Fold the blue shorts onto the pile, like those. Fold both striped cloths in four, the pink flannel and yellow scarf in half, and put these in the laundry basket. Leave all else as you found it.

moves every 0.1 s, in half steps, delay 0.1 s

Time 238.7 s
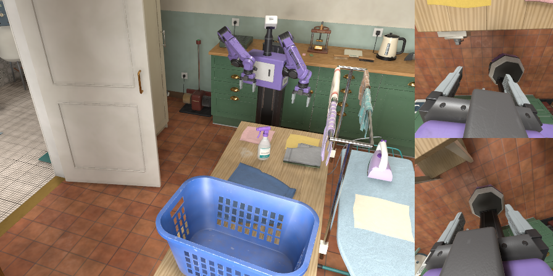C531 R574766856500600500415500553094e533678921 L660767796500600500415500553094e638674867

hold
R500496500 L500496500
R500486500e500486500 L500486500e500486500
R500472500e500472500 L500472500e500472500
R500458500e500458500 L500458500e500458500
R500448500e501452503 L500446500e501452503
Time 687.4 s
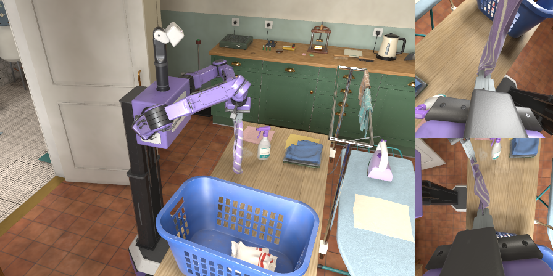C531 R534686590507591541599498487002e454651535 L537723644510580441401502486002e519686759

R474576479492492494500 L472510518522506495500e513494486
R475576482492494494500 L472510518520506494500
R479576484492494494500 L475510515520506496500
R481572485492494494500 L477508516518506495500
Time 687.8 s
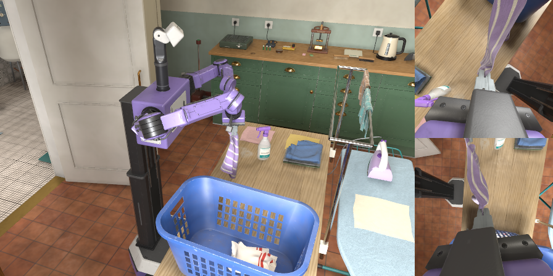C531 R528702586509593536600493492002e448658528 L531725648511588453401507491002e521684757

R484570488492494494500 L478508514518506495500
R484568491492494494500e489532482 L479506512518504495500
R485566493492494494500 L480506510517504497500
R488562492494494495500 L481506509515504496500
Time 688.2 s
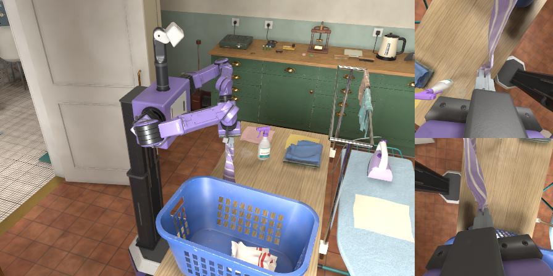C531 R525716584511594532599489497002e446664525 L527727650512592463401511495002e524681754

R490560493494494495500 L481506509515504496500
R491556496494496495500 L483504508513504495500
R494538499 L489502506510504498500
hold
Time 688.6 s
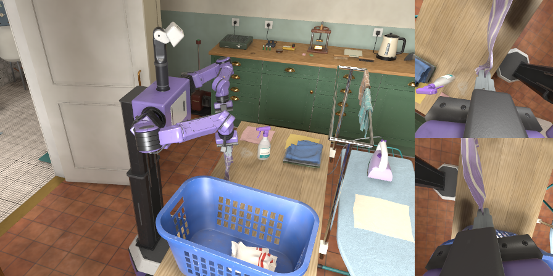C531 R523727583513595528599486500002e445667523 L523728652514595472401514499002e526678751

hold
R500500500
R500500500500498500500
hold
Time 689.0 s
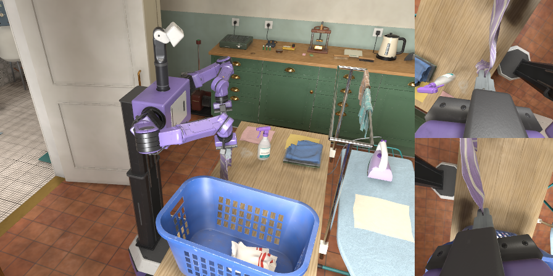C531 R523728583513595528599486500002e445667523 L523728652513595473401514500002e526678750

hold
hold
hold
hold
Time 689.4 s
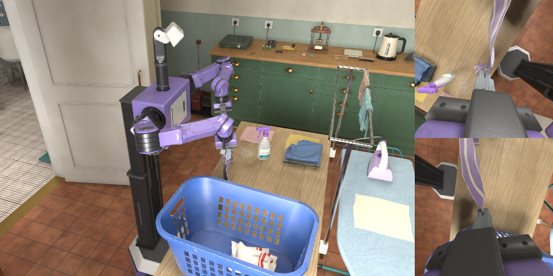C531 R523728583513595528599486501002e445667523 L523728652513595473401514500002e526678750

hold
hold
hold
hold
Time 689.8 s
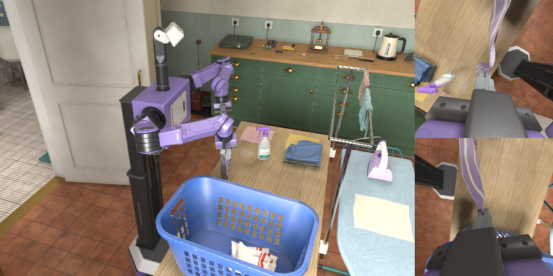C531 R523728583513595528599486501002e445667523 L523728652513595473401514500002e526678750

hold
hold
hold
hold
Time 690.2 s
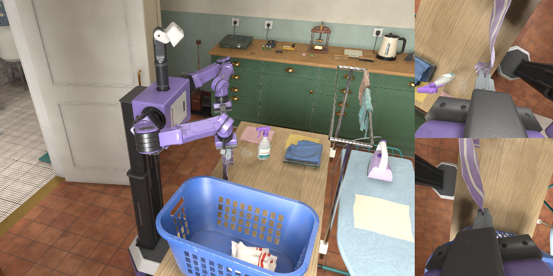C531 R523728583513595528599486501002e445667523 L523728652513595473401514500002e526678750

hold
hold
hold
hold
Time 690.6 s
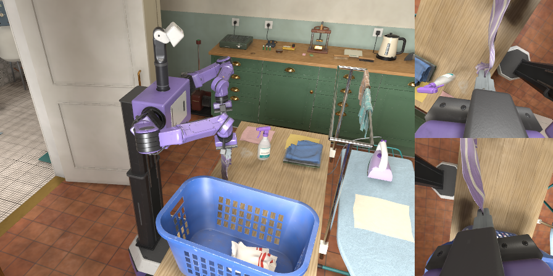C531 R523728583513595528599486501002e445667523 L523728652513595473401514500002e526678750

hold
hold
hold
hold
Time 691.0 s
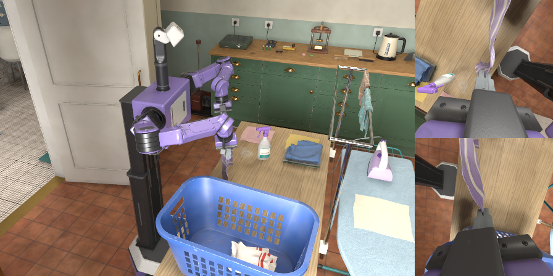C531 R523728583513595528599486501002e445667523 L523728652513595473401514500002e526678750

hold
hold
hold
hold
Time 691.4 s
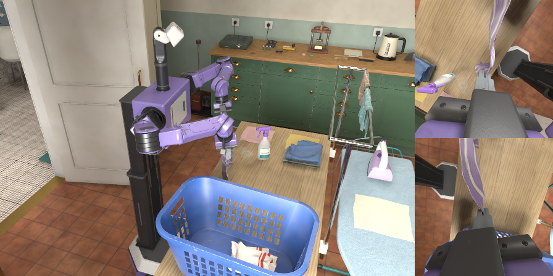C531 R523728583513595528599486501002e445667523 L523728652513595473401514500002e526678750

hold
hold
R501502498495500502500 L501502503504498500500
R502504496488502501500 L501504503510498502500
R504506495483502503500 L503506503516498503500
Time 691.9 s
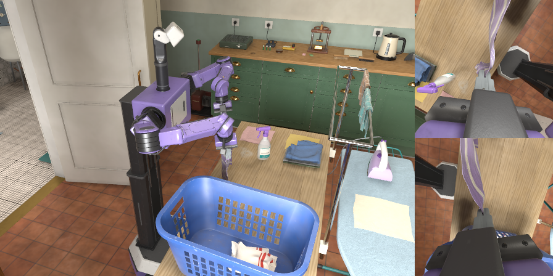C531 R523728583513595527599486501002e445667524 L523728652513595473401514499002e526678750

R504506495479502503500 L504506506521498503500
R505506494478502505500 L504508506524498505500
R503508493476502504500 L504508506523498506500e520486461
R503508493480502504500 L504506506520498505500
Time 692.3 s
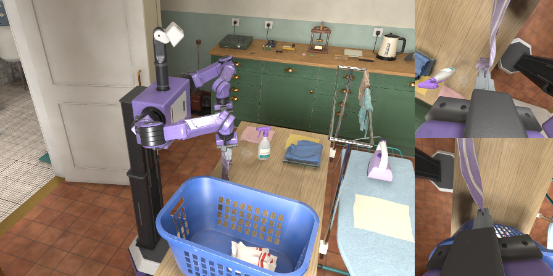C531 R524729582510599513599489501002e451661528 L524729653511599488401511499002e530674742

R503506495483502503500 L502506505516498503500
hold
hold
hold
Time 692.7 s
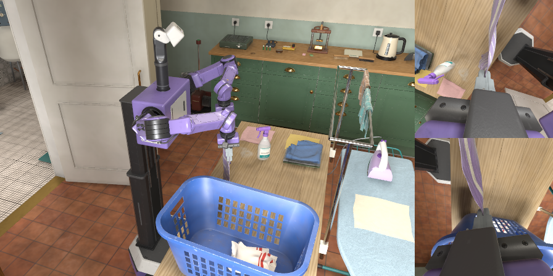C531 R525730581509600504600491501002e454658530 L524730654509600496400509499002e532673739

hold
hold
hold
hold
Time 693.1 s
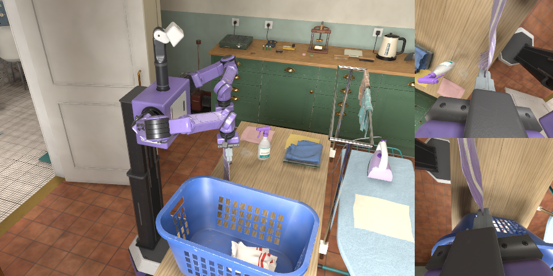C531 R525730581509600504600491501002e454658530 L524730654509600497400509499002e532672739

hold
hold
hold
hold
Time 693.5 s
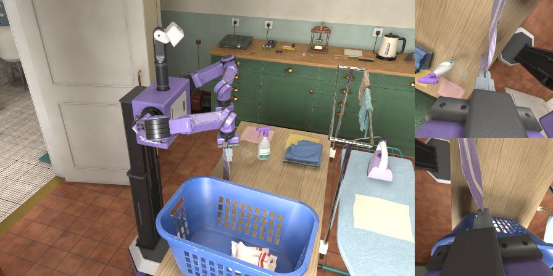C531 R524730581509600504600491501002e454658530 L524730654509600497400509499002e532673739

hold
hold
hold
hold
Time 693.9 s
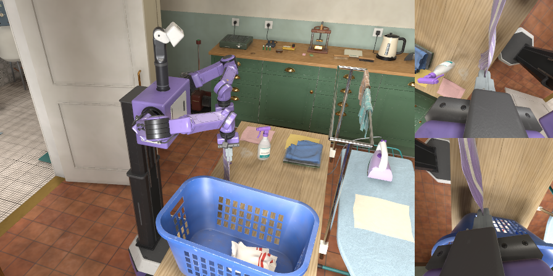C531 R525730581509600504600491501002e454658530 L524730654509600497400509499002e532673739

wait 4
R499504497496500500500 L501502503504500500500
R500506496491500500500 L500504504509500500500
R501506494487500499500 L500506504513500500500
R501506494487500499500 L500506504513500500500
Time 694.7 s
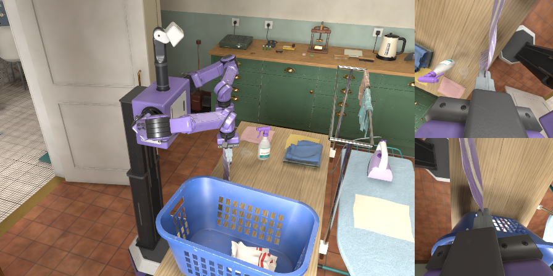C531 R525731580509600499600491501002e455657531 L524731655509600501400509499002e532671737

R500508496487502500500 L500506504513500500500
R500506496488502501500e514496509 L499506506511500501500
R499504497491500500500 L500504504
hold
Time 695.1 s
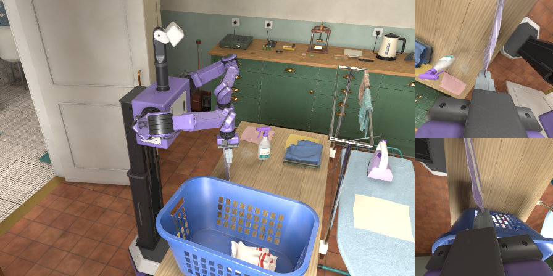C531 R525732579508599492600492500002e457656533 L524732656509599508400509500002e533669734

R500500500
hold
hold
hold
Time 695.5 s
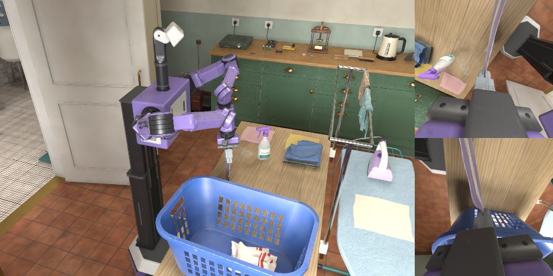C531 R525732579509599491600491501002e457656533 L524732656509599508400509500002e533669734

hold
hold
hold
hold
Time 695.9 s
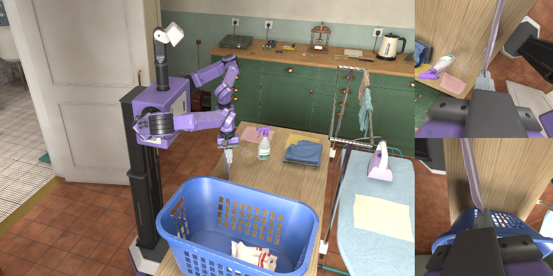C531 R525732579509599491600491501002e457656533 L524732656509599508400509500002e533669734

hold
hold
hold
hold
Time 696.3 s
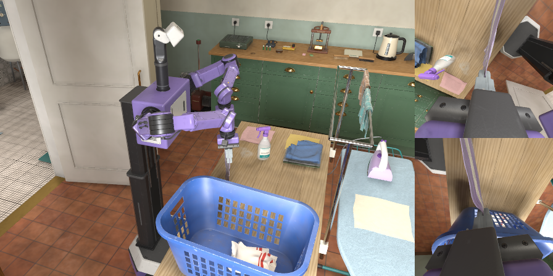C531 R525732579509599491600491501002e457656533 L524732656509599508400509500002e533669734

hold
hold
hold
R508512502500500509500 L509512500500500509500
R517524501501500518500 L517524501501500518500
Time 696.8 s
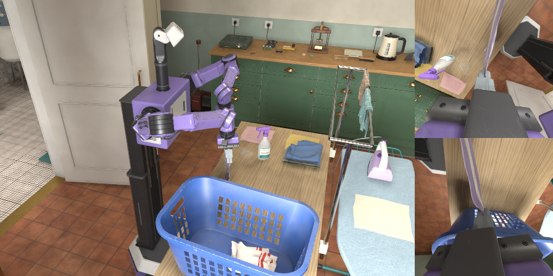C531 R525732579508599491600492501002e457656533 L524732656508599508400509500002e533669734

R529532500499500526500 L528534502501500527500
R533532500499500526500 L534534502501500527500
R537532502499500522500 L537532502499500522500e507538503
R537530502500500513500 L538528500500500513500
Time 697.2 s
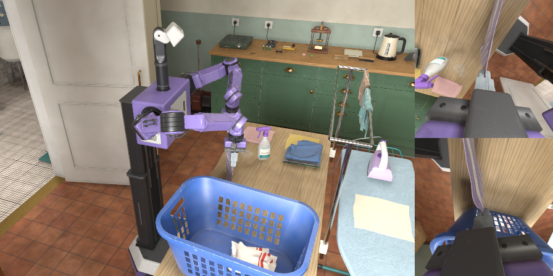C531 R531739579491599491600509501002e469658539 L530739656491599509400491499002e535676734

R544526500500500509500 L542526500500500509500
R551524499 L549524498499500506500
R557526500500500504500 L557526500499500506500
R561530502500500504500 L562528500
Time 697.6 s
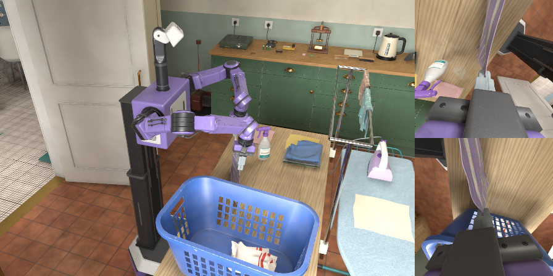C531 R540744579486599491599514500002e479662545 L539744656486599509401486499002e536680733

R561532502500498504500 L561532502500500504500e508526488
R559534501 L559534501500500500500e508528488
R557538500500500496500 L559538501500500496500e507530490
R557540500500500491500 L557540500500500491500
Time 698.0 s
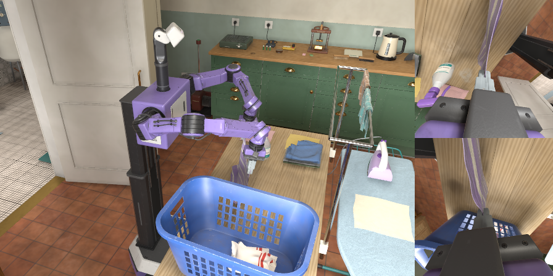C531 R551750580484598491599516501002e487668552 L551750656485598509401485499002e537685731

R554544498500500487500 L553544500499500488500
R549544498500500487500e523542513 L548544500499500488500
R542546500500500487500e519538511 L542544500500500487500
R535544501500500487500e516532509 L535544501500500487500
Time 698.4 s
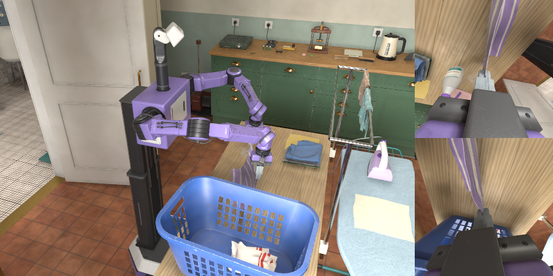C531 R561759580491599491600509501002e492676555 L560758656491599509400491499002e538689729

R529544500500500487500 L529544500500500487500
R525544498500500485500 L524544500500500487500
R520546500500500485500 L520544500500500487500
R515542500500500487500 L515542500500502487500e500524496
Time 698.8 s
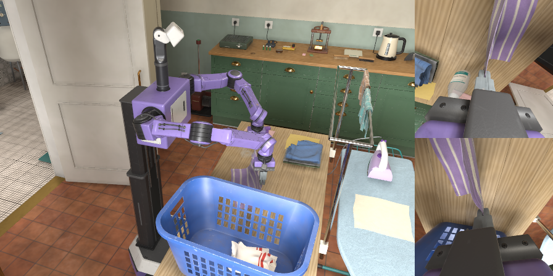C531 R566767580500600491600500501002e493680556 L565767656500600509400500499002e538693728

R509528500e501516498 L509528500
R504512500
hold
hold
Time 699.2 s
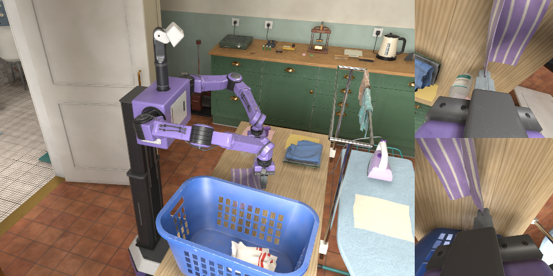C531 R567771580503600491600497501002e493683556 L567771656504600509400504500002e538696728

hold
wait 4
L500500500
Re500490504
Re505474518
